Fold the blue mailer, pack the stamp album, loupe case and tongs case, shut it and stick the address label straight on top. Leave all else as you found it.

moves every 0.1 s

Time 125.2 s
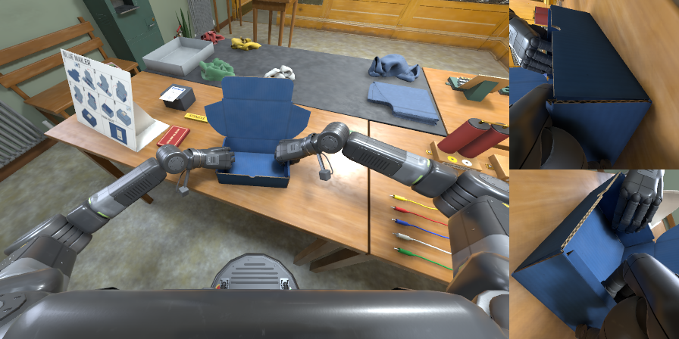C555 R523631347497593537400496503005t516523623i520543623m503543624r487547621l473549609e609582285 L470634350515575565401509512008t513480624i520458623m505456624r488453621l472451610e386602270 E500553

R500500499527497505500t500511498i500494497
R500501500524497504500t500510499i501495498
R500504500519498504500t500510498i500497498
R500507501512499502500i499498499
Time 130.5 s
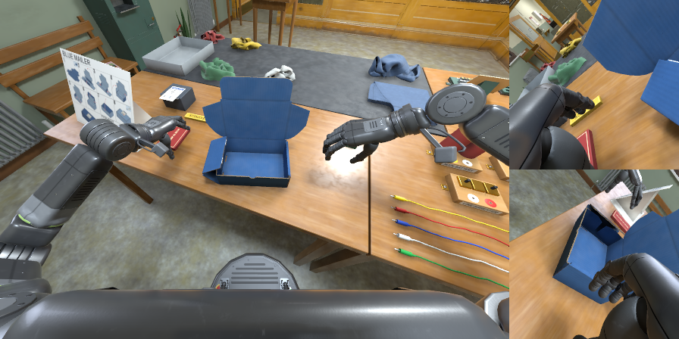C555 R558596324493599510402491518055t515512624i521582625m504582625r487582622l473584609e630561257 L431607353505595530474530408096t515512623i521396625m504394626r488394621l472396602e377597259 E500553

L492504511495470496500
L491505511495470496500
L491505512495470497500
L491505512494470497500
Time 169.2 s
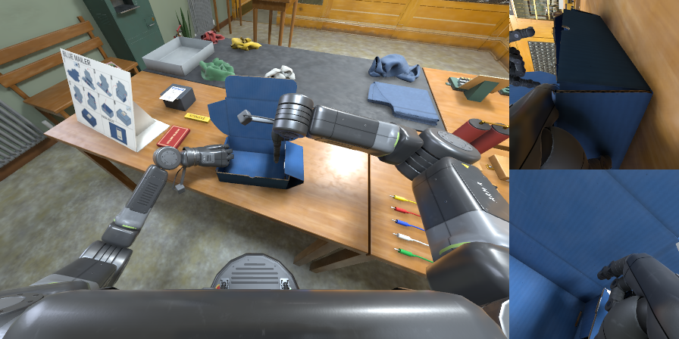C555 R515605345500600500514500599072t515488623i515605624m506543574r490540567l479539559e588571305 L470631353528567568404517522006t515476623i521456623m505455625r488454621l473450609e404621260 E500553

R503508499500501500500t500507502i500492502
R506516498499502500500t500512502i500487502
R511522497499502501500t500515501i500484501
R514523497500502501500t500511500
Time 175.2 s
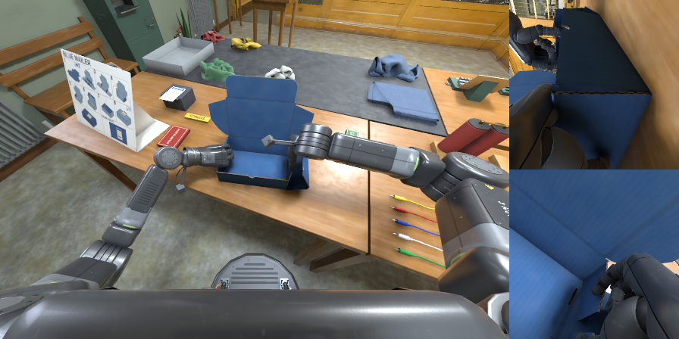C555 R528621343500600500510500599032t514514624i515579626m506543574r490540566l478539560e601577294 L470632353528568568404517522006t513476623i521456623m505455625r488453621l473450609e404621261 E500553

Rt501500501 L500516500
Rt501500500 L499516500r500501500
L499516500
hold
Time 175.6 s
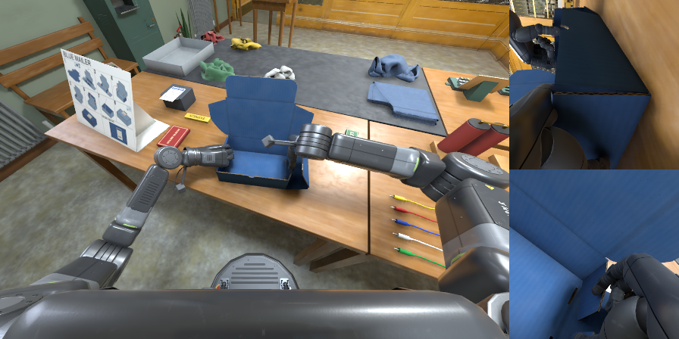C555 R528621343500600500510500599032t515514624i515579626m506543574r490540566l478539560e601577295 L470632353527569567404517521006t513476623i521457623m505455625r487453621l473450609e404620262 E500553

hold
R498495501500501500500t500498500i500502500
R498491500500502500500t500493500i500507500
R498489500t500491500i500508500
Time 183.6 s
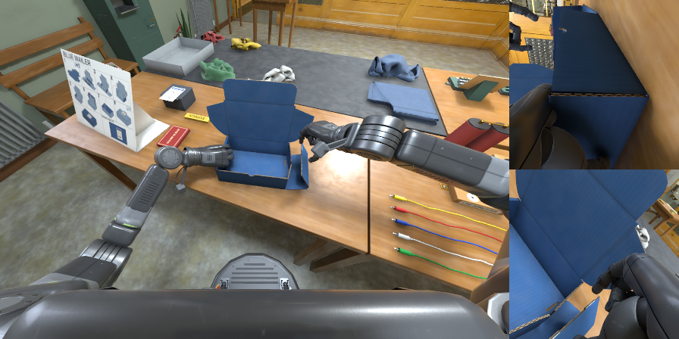C555 R538602338488598518464479591035t515512624i515581625m506543574r490540566l479539560e623567272 L470633353526570567404517520006t512476624i521456623m505455625r488453621l473449609e403620262 E500553

R518492493511472504500
R517492494510474504500
R513493497508480504500
R508495499505487503500
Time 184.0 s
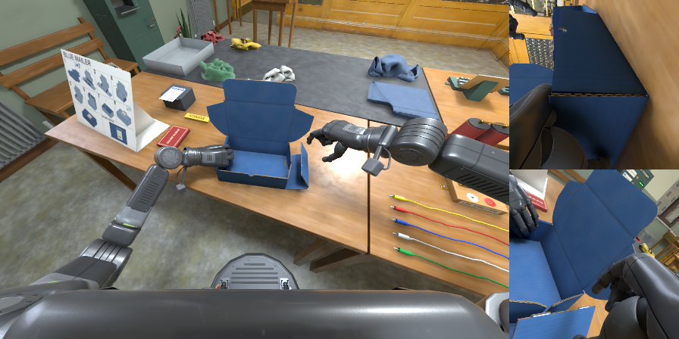C555 R545598335475594525437465569035t515512624i515581625m506543574r490540566l479539560e630561256 L470633353526570567404517520006t512476624i521456623m505455625r488453621l473449609e403620262 E500553

R504498501503493501500
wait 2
R498500502
hold
Ri500501500m500500501
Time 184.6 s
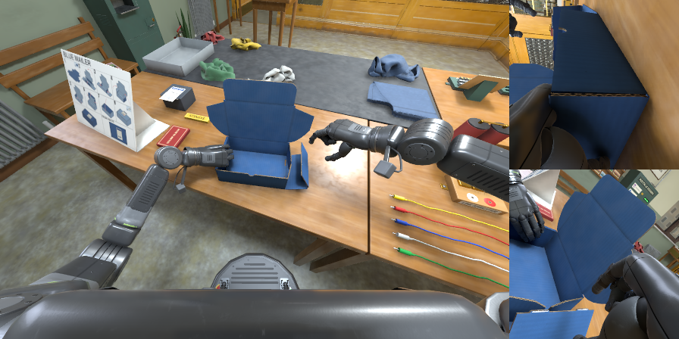C555 R546598335473593526433462564035t515512624i515581625m506543574r490540566l479539560e631560254 L470633353526570567404517520006t512476624i521456623m505455625r488453621l473449609e403620262 E500553

Rt500495501i501507501m500501512r500499505l500500501
Rt500486501i503516501m499511532r499501525l501498514
Rt500480499i505518499m498540546r496527550l499510538
Rt500482498i505515498m498559536r497559548l494542546
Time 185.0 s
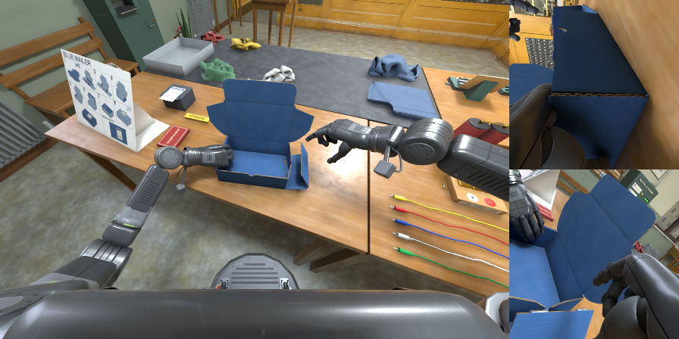C555 R546598335473593526433462564063t515499625i518597626m505556609r489542596l480537578e631560254 L470633353526570567404517520006t512476624i521456623m505455625r488453621l473449609e403620262 E500553

Ri503509498m499550517r499558527l492562527
Rm500523502r501540504l495549504
Rm500509500r501517498l499523494
Rm500503500r500508499l500509495
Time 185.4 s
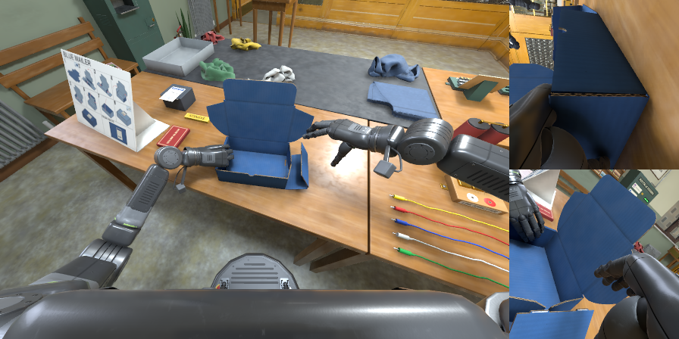C555 R546598335473593526433462564096t515488623i521606624m504604626r488604622l473597606e631560254 L470633353526570567404517520006t512476624i521456623m505455625r488453621l473449609e403620262 E500553

R499502502499497499500l500506497
R500505504498493498500m500501499l499506497
R500509506498486497500l499505497
R500513508497478495500
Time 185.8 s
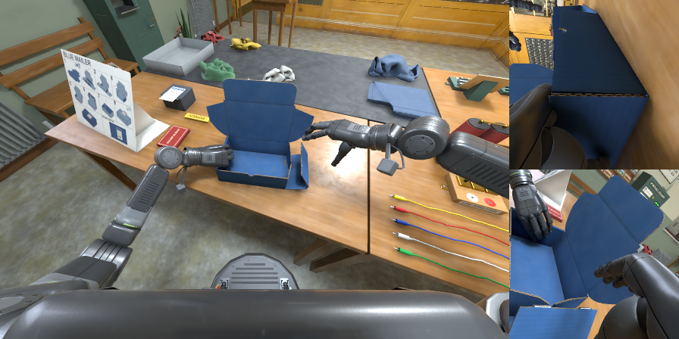C555 R546600335473594522426465558096t515488623i521606624m504606625r488607622l472603603e630561256 L470633353526570567404517520006t512476624i521456623m505455625r488453621l473449609e403620262 E500553

R500516508497472494500e491509525
R499517509497470494500e487511531
R498518508496473492500e484510534
R497521506495479487500
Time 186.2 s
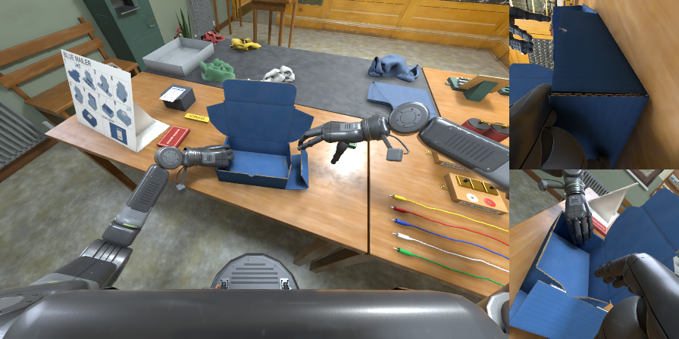C555 R546607337475597507407474526096t515488623i521606624m504607625r488607622l472602604e625565268 L470633353526570567404517520006t512476624i521456623m505455625r488453621l473449609e403620262 E500553

R498525505496486484500
R498530503496493484500
R499528502498498487500
R499523501499500492500
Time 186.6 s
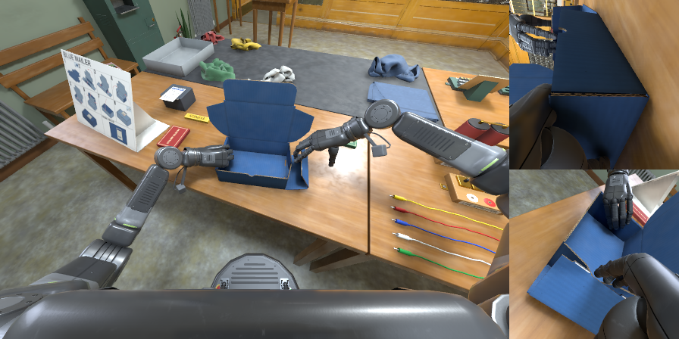C555 R547618338495600500401495514096t515488623i521606624m504607625r488607622l472602604e620567277 L470633353526570567404517520006t512476624i521456623m505455625r488453621l473449609e403620262 E500553

R499517501
R497516502500500502500
R493514503501500506500
R489512503501501509500
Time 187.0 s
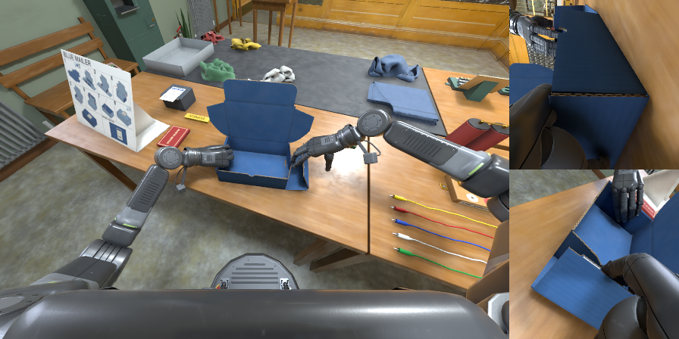C555 R546625338494600500401494514096t515488623i521606624m504607625r488607622l472602604e619570277 L470633353526570567404517520006t512476624i521456623m505455625r488453621l473449609e403620262 E500553

R484509504502501511500
R481508504502500512500
R479507505502500512500
R479505505501500511500e495511502
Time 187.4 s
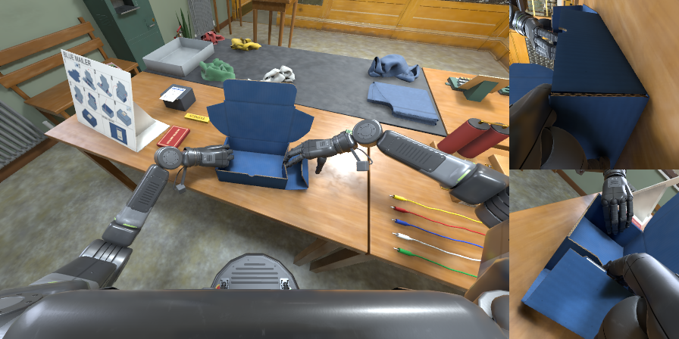C555 R539628339478598503404478514096t515488623i521605624m504607625r488607622l472602604e618576277 L470633353526570567404517520006t512476624i521456623m505455625r488453621l473449609e403620262 E500553

R480502504501500508500
R482500504
R484496504
R488491504500500501500
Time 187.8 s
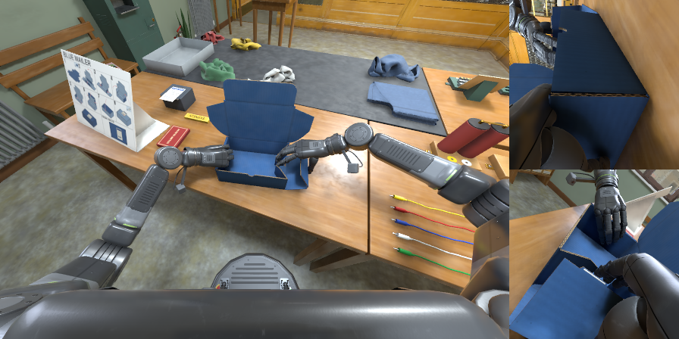C555 R532628340471596504405471514096t515483621i521605624m504607625r488607622l472602604e616578279 L470633353526570567404517520006t512476624i521456623m505455625r488453621l473449609e403620262 E500553

R490488505501500505500r499500499
R493487506501500512500t500507503
R497488507502500517500t500509503
R501489507502500519500t500508503
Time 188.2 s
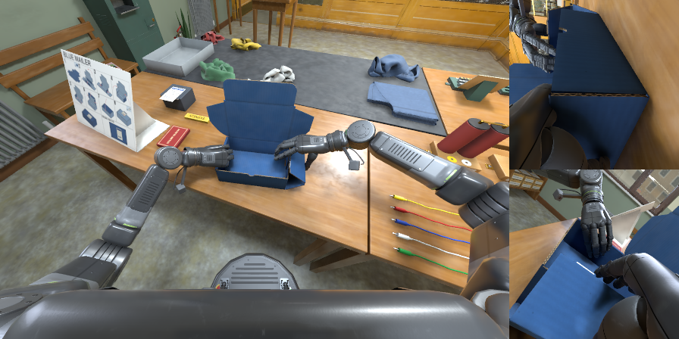C555 R529622342458591505410458514096t516485622i521605624m504607625r487607621l472602604e616580277 L470633353526570567404517520006t512476624i521456623m505455625r488453621l473449609e403620262 E500553

R502492506502500515500r500500501
R500496505501500508500
hold
Rt499501500
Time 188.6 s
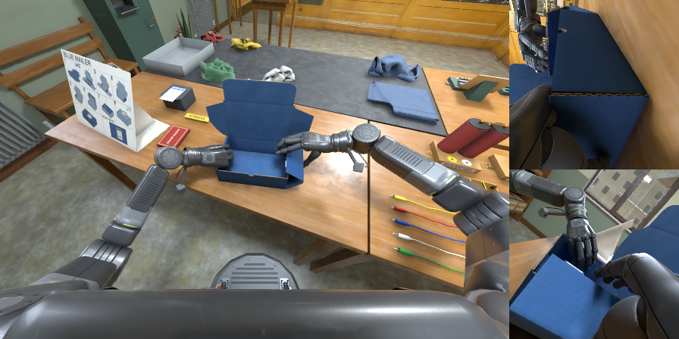C555 R529619343446584507417446513096t516491624i521605624m504607625r487607622l472602604e615584275 L470633353526570567404517520006t512476624i521456623m505455625r488453621l473449609e403620262 E500553

Rt498500500
R499500502500500501500
R497496504501500505500t499499500
R494493507501499508500
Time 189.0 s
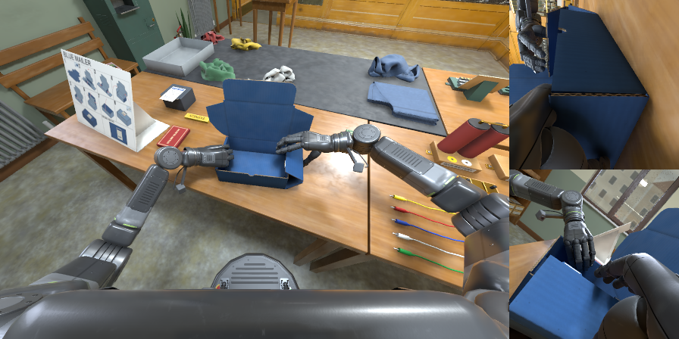C555 R529618344443582508419442512096t515489623i521605624m504607625r487607622l472602604e615585275 L470633353526570567404517520006t512476624i521456623m505455625r488453621l473449609e403620262 E500553

R493491507501499509500t500499500e495506502
R493492504501500507500
R492493503501500506500
R492495503501500506500
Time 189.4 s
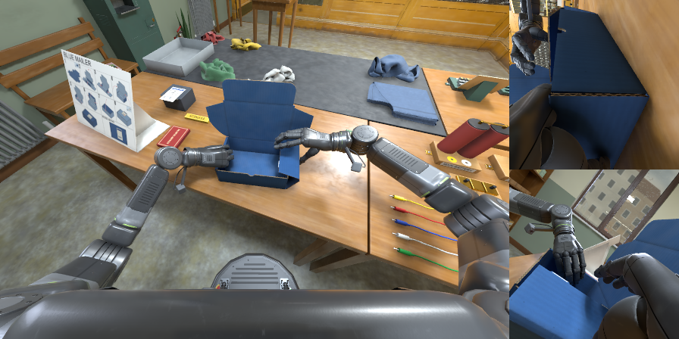C555 R526615345435575509426434511096t515487623i521605624m504607625r487607622l472602603e613588275 L470633353526570567404517520006t512476624i521456623m505455625r488453621l473450609e403620262 E500553

R492495503501500506500
R491496503500500505500
R490496503500500505500e493512500
R490497503500500504500e492513499
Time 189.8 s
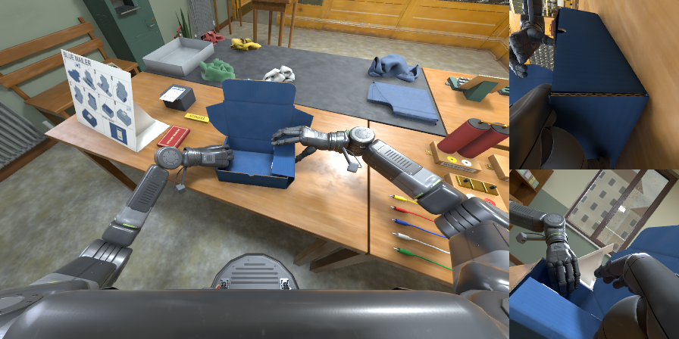C555 R523613345429570510431429510096t515487622i521605624m504607625r487607622l472602603e611591275 L470633353527570567404517520006t512476624i521456623m505455625r488453621l473450609e403620262 E500553

R491498502500500504500
R491498503501500504500t500503501
R493500502
Rt500504501
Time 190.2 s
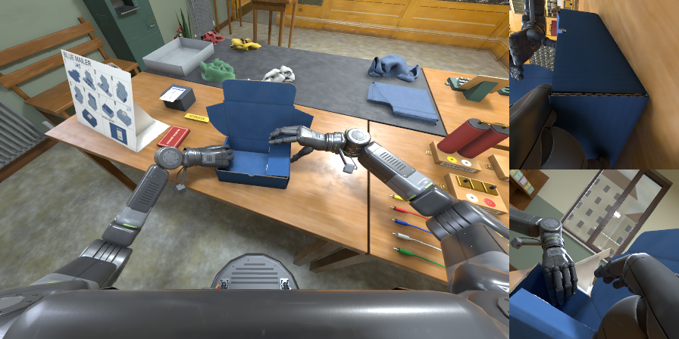C555 R520612346427567510434426510096t515486622i521605624m504607625r487607622l472602603e609594275 L470633353526570567404517520006t512476624i521456623m505455625r488453621l473450609e403620262 E500553

hold
hold
Rm500487501r500492501l500488505
Ri500489503m500484501r500484503l496490505
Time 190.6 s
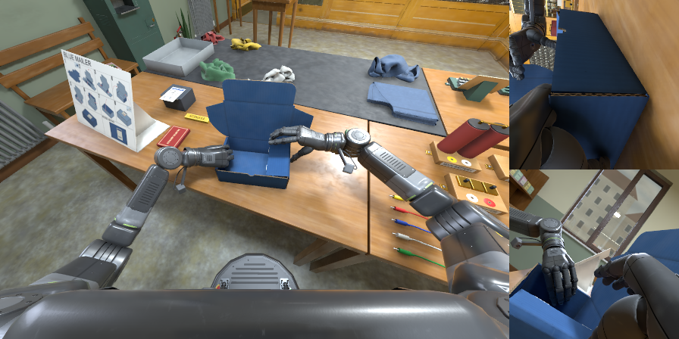C555 R520612346427567510434426510096t515487622i521605624m504599626r487602623l472594607e609594275 L470633353526570567404517520006t512476624i521456623m505455625r488453621l473450609e403620262 E500553

Ri502484504m499486501r497484503l497486506
Ri502484503m499490502r497484501l498485504
Ri501484502m499491502r499484500l498485503
Ri499484501m500490502r501484499l498489502
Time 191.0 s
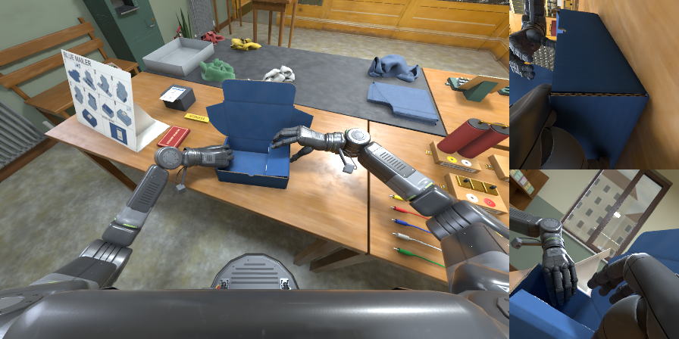C555 R520612346427567510434426510081t515488623i523583629m503585628r485580625l468576612e609594275 L470633353526570567404517520006t512476624i521456623m505455625r488453621l473450609e403620262 E500553

Rt500503501i499484500m500489501r502486499l499494500
Ri499484499m500488500r502487498l500496500
Ri499485498m501488499r501488498l500497500
Ri499488497m501488498r501489498l502495500
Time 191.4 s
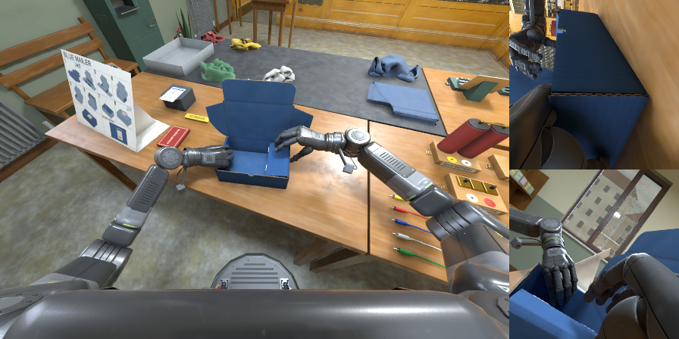C555 R520612346427567510434426510063t515488623i521563628m503570628r487563622l468571613e609594275 L470633353527570567404517520006t512476624i521456623m505455625r488453621l473450609e403620262 E500553

Rm501488498
Ri500496499m500489498
Rl500499499
R497501502499500498500m500497499l500499499
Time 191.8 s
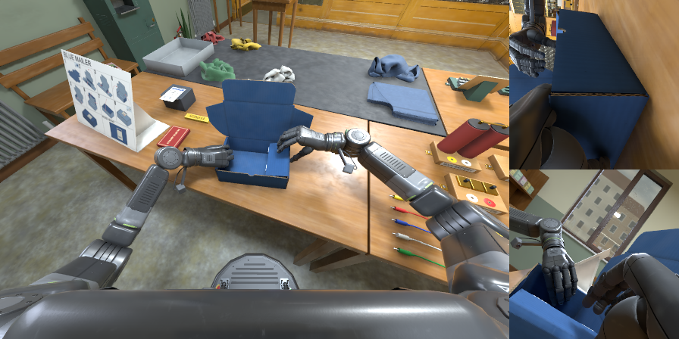C555 R520612346427567510433426510055t514488623i521557626m504557626r487558622l470566612e609594275 L470633353527570567404517520006t512476624i521456623m505455625r488453621l473450609e403620262 E500553

R496502502499500494500l501498499
R494504503498500489500l502496499
R491506503497500485500l502496499
R490507503497500482500l501496499
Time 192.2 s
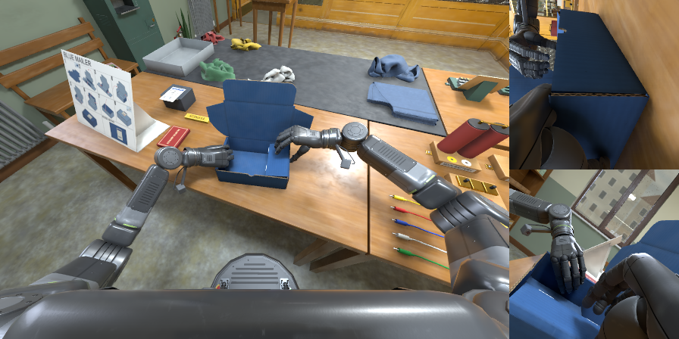C555 R518614346439579508422438512054t514488623i521557626m504557625r487558622l472562611e609590279 L470633353526570567404517520006t512476624i521457623m505455625r488453621l473450609e403620262 E500553

R490509502497500480500l501497498
R490510503497500480500l501498499e498475520
R491511503497500481500e495476521
R492512503497500481500
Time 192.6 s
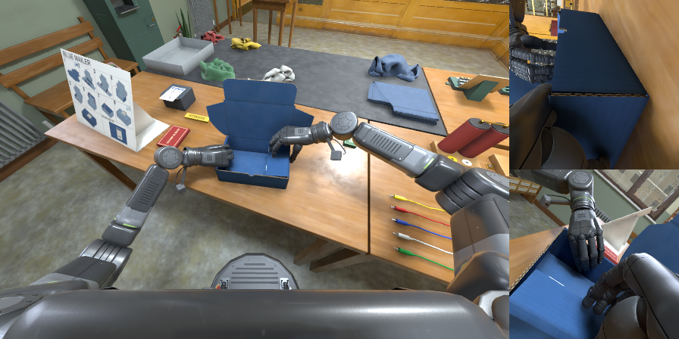C555 R516619346463593504408462514054t514488623i521557626m504557625r487558621l473560609e609580286 L470632353526570567404517520006t512476624i521457623m505455625r488453621l473450609e403620262 E500553

R492513502497499480500
R492514502498499481500
R493514502498500482500
R494513502498500485500
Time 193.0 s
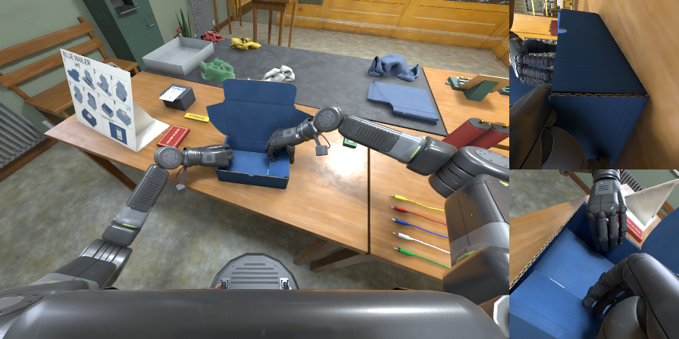C555 R515624346488599501402488514057t514485622i521557626m504557625r487558621l473560609e603573295 L470632353526570567404517520006t512476624i521457623m505455625r488453621l473450609e403620262 E500553

R494511502498500489500
R495510502498500493500
hold
Rm501500501
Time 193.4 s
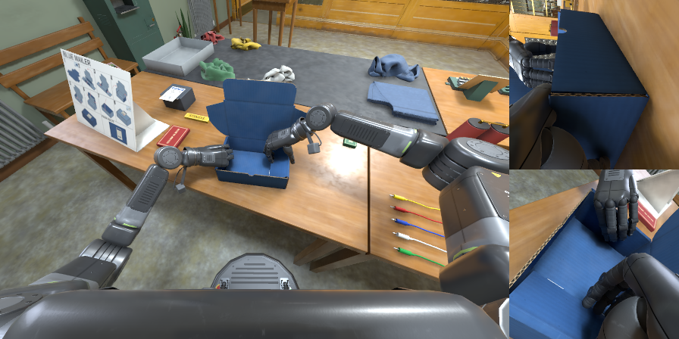C555 R515625347498600500401498514060t515482621i521557626m504557625r487558621l473560609e600570298 L470633353526570567404517520006t512476624i521457623m505455625r488453621l473450609e403620262 E500553

hold
hold
R499508500499500499500t500511503i500494499m499499499r500495500l500495500
R501511500499499498500t500525506i499491497m499495498r500492500l500492500
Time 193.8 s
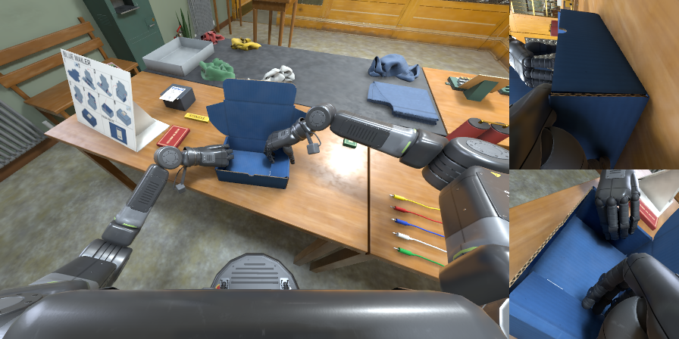C555 R516626347500600500401500515055t515485622i521554626m504556626r487555622l472557610e599570298 L470633353526570567404517520006t512476624i521457623m505455625r488453621l473450609e403620262 E500553

R504512499t501539506i499485494m500492496
R505511499500499500500t502549502i498483491m501490495
R504511499t502541500
R503510499501500501500t502529497i498491495m500495498r500498500l500498500
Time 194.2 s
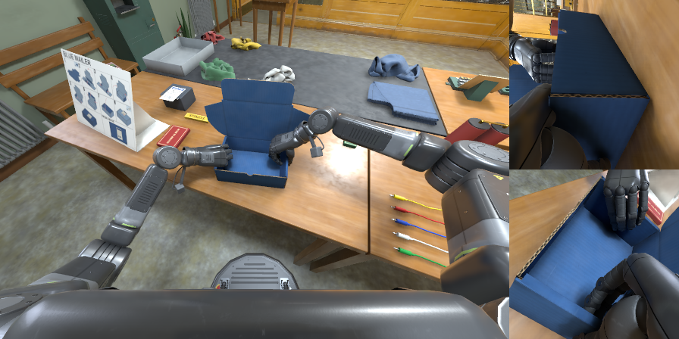C555 R520629346501600500401501514014t514514627i520539618m505546620r487550622l472552609e601571297 L469633353526570567403517520006t512478624i520458623m505456624r488454621l473450609e403620262 E500553

R503507499503500500500i499497499
R503506498504500500500t503535488i499493499m500491500r500498500l500498500
R503506498504499501500i499494499 L503516499504502499500
R503506498505499501500t503530488i498490495m500494499r500499500e507499494
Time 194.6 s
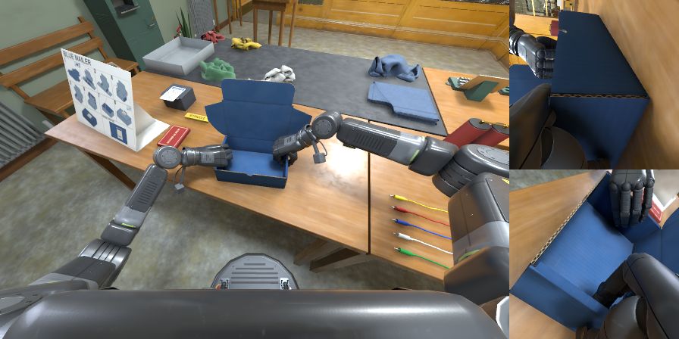C555 R522631345502600506401501514004t515523624i520541622m506542623r487547622l472549609e604571295 L469633353527570566404517521006t512478624i520458623m505456624r488454621l473450609e403620262 E500553

R503506499506500500500t503531488i498486491
R503506499506500499500t503530489
R503506499505500500500i498486492
R503507500504500500500i498487493m500494496
